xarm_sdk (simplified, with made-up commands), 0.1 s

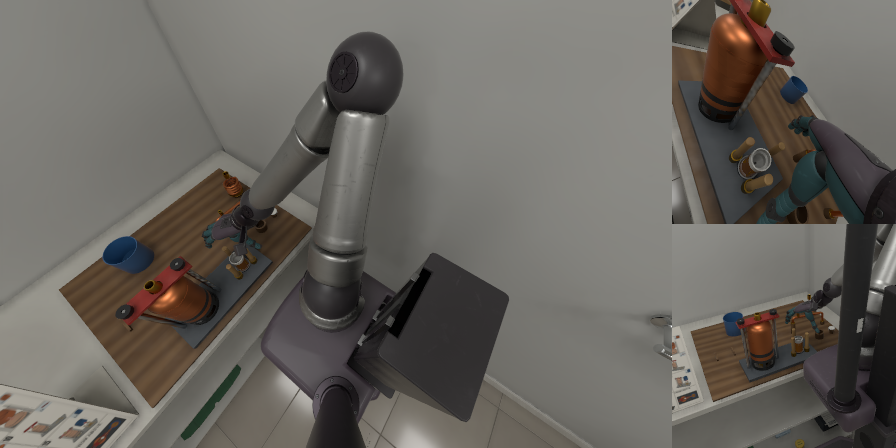R 406 31 908, 5 4 -100, 82 56 6, 96, tips 15 -26 115, 21 119 116, 4 119 117, -12 122 112, -28 115 94. Base. Camera -20 97 1548, 30 -42 -86, -81 -58 0
arm.set_servo_cartesian([406.5, 30.5, 908.4, 176.5, -0.2, 124.4])
arm.set_gripper_position(850)
arm.move_thumb(15.0, -26.2, 114.7)
arm.move_index(21.2, 118.8, 116.2)
arm.move_middle(4.4, 119.3, 117.3)
arm.move_ring(-12.2, 122.1, 111.9)
arm.move_little(-28.0, 115.2, 94.1)
base.move(0.0, 0.0, 0.0)

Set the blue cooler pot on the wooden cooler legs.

arm.set_servo_cartesian([470.4, 74.6, 907.9, 176.9, 0.3, 124.5])
arm.move_thumb(15.0, -28.2, 113.7)
arm.move_index(21.2, 117.0, 117.7)
arm.move_middle(4.4, 117.5, 118.9)
arm.move_ring(-12.2, 118.0, 114.8)
arm.move_little(-28.4, 115.0, 94.4)
base.move(-0.1, 0.0, 0.0)
